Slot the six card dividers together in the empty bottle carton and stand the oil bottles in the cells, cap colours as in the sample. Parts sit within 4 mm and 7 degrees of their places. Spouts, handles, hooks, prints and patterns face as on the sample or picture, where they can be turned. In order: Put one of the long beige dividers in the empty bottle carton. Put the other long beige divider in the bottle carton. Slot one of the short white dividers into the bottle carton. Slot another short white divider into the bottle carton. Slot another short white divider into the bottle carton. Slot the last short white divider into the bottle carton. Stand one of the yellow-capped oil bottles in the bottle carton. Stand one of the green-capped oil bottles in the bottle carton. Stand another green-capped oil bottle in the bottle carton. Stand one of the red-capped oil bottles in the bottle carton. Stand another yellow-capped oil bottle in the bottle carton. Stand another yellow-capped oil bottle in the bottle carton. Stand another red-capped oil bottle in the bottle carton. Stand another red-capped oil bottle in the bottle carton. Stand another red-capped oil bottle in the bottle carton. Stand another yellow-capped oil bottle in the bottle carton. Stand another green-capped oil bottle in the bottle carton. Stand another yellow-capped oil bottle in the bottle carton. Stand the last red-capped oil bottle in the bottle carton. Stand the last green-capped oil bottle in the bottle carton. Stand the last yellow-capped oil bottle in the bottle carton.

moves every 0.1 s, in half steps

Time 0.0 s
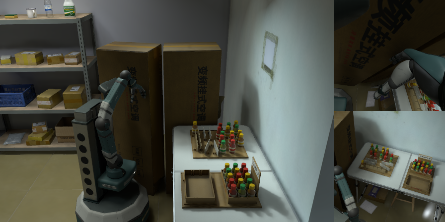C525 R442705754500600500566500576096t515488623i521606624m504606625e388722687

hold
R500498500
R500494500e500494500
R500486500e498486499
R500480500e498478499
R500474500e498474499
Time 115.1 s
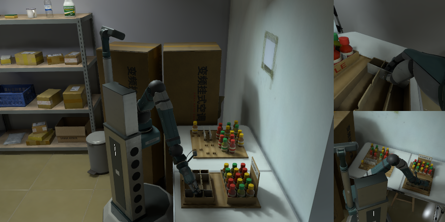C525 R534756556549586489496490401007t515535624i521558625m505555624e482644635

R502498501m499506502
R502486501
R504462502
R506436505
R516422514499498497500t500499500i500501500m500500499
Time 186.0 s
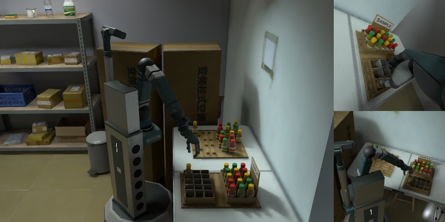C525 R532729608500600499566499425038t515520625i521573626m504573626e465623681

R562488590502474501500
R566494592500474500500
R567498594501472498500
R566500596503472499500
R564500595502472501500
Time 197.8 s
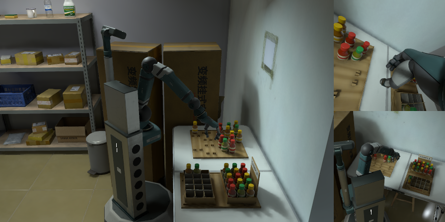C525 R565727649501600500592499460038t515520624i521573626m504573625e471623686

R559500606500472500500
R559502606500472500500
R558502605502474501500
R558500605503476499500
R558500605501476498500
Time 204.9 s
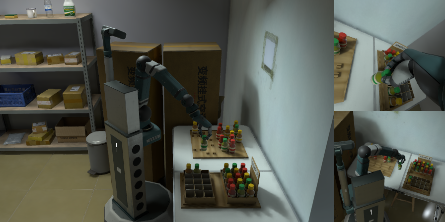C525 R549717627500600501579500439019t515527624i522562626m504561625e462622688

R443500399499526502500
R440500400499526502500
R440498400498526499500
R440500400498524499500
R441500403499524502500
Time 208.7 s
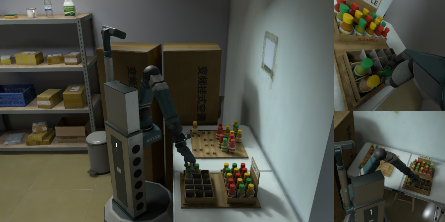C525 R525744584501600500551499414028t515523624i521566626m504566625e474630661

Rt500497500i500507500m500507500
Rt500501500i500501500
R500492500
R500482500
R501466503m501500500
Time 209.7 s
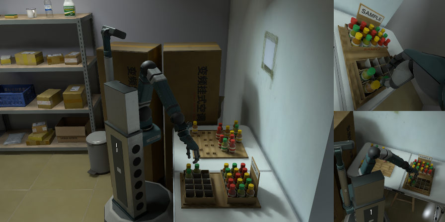C525 R530730594501600499558499418038t515520624i521573625m504573625e469625673

R558482586502478501500
R560490591502476501500
R561496592500476500500
R563498593501476498500
R563500593502474501500
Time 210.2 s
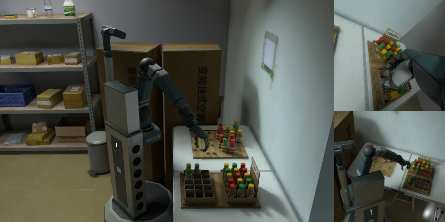C525 R545727617501600499574499433038t515520624i521573625m504573625e468623682

R563500593502474501500
R562500594501474498500
R564500595501474498500
R564502595502474501500
R562502594502474501500
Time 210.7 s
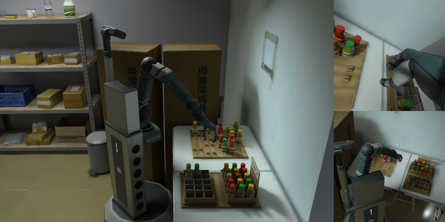C525 R559727639500600499587500451038t515520624i521573625m504573625e470623685

R562502594501474498500
R562502596501476498500
R562506596501476498500
R562510596500476500500
R560516591500478500500
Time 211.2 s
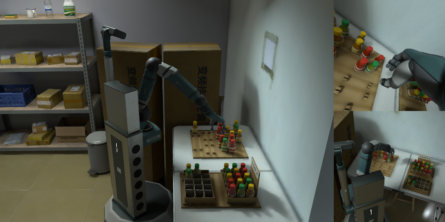C525 R576728666500600499597500476038t515520624i521573625m504573625e478625687

R553526581501482498500
R541534565501486498500
R528540546500490500500
R514538526
R506528511
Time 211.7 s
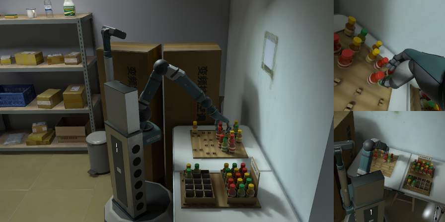C525 R586737680500600500599500488038t515520624i521573625m504573625e489628688

R502516505
R501508503
R500502500500500500500
hold
hold
R500506500
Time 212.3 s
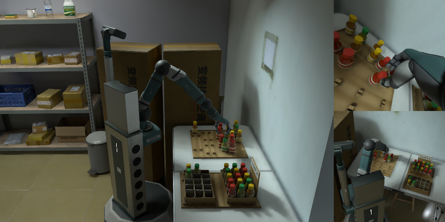C525 R586739680500600500599500488038t515520624i521573625m504573625e490629688

R500516500
R500522500
R500524500
R500520500
R500514500
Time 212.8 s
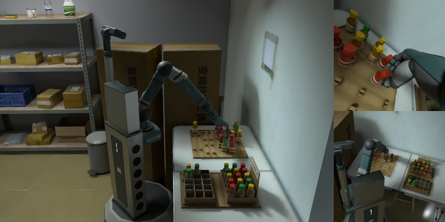C525 R586744680500600500599500488038t515520624i521573625m504573625e493631688

R500508500
hold
hold
hold
Rt500505500i500495500m500495500
hold
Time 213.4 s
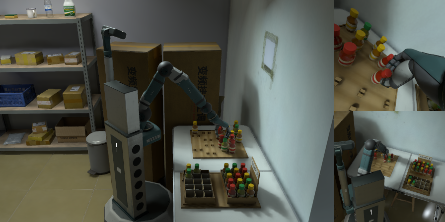C525 R586745680500600500599500488033t515522624i521571626m504571625e494631688

Ri500495500m500495500
Rt500504500i500495500m500495500
Rt500503500i500495500m500495500
Rt500503500i500495500m500495500
Rt500504500i500494500m500495500
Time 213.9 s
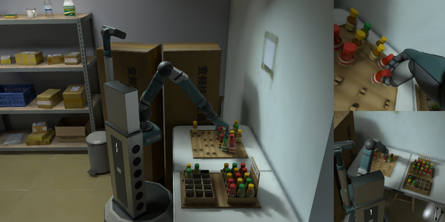C525 R586745680500600500599500488022t516527624i521564626m505563626e494631688

Rt500499500i500499500m500495500
Rt500501500i500498500m500499500
Rt500506499i499496499m500499499
Rt500511498i499494498
Rt500509498i499495498
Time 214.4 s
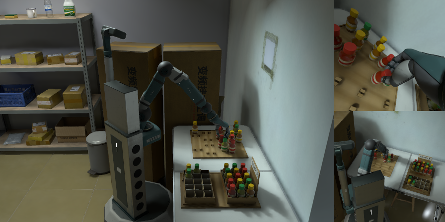C525 R586745680500600500599500488020t515528625i521563626m504562625e494631688

R500494500t501509498i500494498m500496499
R500482500
R500460500
R500436500t501509498
R500420500i499493498
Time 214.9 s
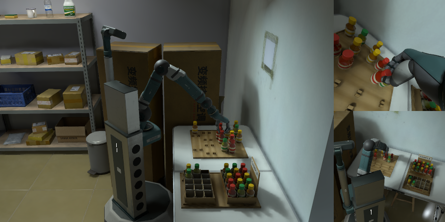C525 R586735680500600500599500488019t515528625i522563626m504562626e489629689

R500414500t501511497i499492498
R496420494500502500500t501512497m500496498
R491438485500504500500
R484460467500508500500
R477478445500512500500
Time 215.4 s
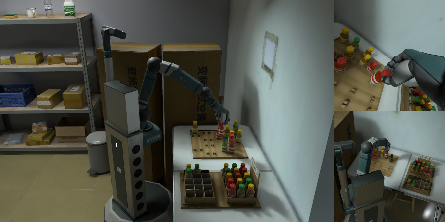C525 R583718675500600500599500483019t515528624i521562626m504561625e478625689

R467490428500516500500
R460496414500522500500
R456500403500524500500
R454500398499524502500
R454500398499524502500
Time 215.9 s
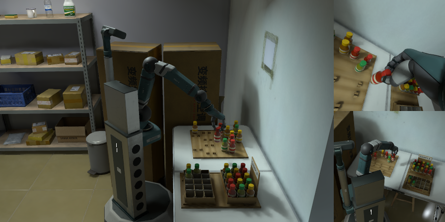C525 R573717651500600500593500463019t515528624i521562626m504561625e472623687

R454500398500524500500
R452500397498524499500
R451500396498524499500
R451500396499524502500
R452502397499524502500
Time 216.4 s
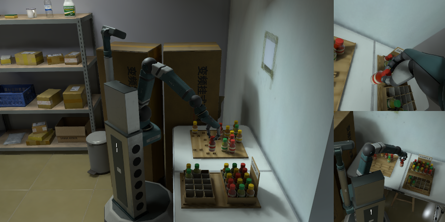C525 R561717624500600500582500443019t515528624i521562626m504561625e470624683

R452506397498524499500
R452510399498522499500
R454516404499520502500
R458526415499518502500
R466534434498514499500
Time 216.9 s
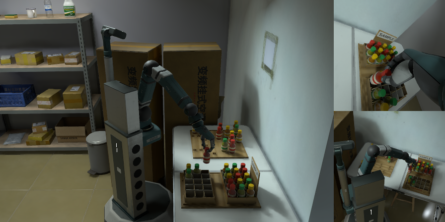C525 R550722600500600500569500428019t515528624i521562626m504561625e473626675

R478540457498510499500
R488538477
R494528489
R497516497
hold
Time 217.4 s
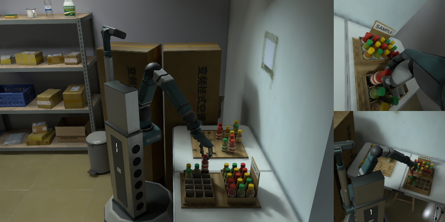C525 R548730596500600500567500426019t515528624i521562626m504561625e477628669

hold
hold
R500504500
R501510498
R501512498501502498500
R500514500
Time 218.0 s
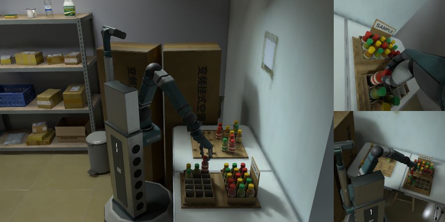C525 R548732596501600500567500425019t515528624i521562626m504561625e477628668

R499524502
R500534500
R500540500t500511497
R500542500
R500534500
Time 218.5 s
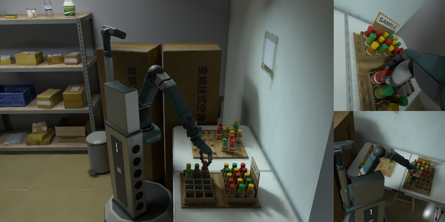C525 R548741596501600500566499425019t515528624i521562626m504561625e481631664

R500522500
R498510499
hold
R500500500
hold
Rt500509498i500494498m500497499
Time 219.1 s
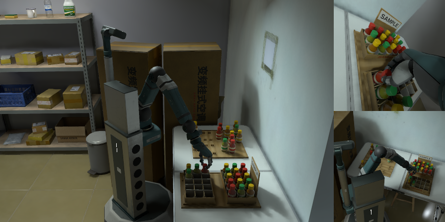C525 R548744596501600500566499425019t515528624i521562626m504561625e482632663

Rt500503500i500498500m500499500
Rt500499500i500501500m500501500
Rt500497500i500503500m500503500
Rt500495500i500505500m500505500
Rt500491499i500512499m500511499
Rt501495500i500509500m500509500
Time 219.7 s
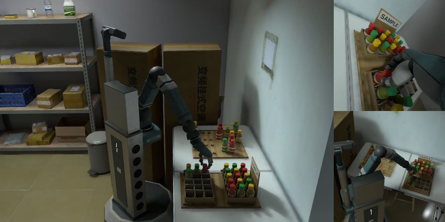C525 R548744596501600500566499425030t514523625i521568626m504567625e482632663

Rt501498500i500505500
hold
Rt500501500
R500498500
R500486500
R501472503
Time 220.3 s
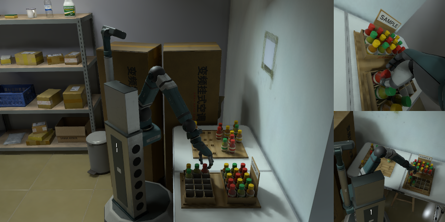C525 R548743596501600500566499425037t515520624i521573626m504573625e482631663

R505456509500498500500
R511446518500496500500
R528446539500490500500
R545454560500484500500
R559466578500478500500
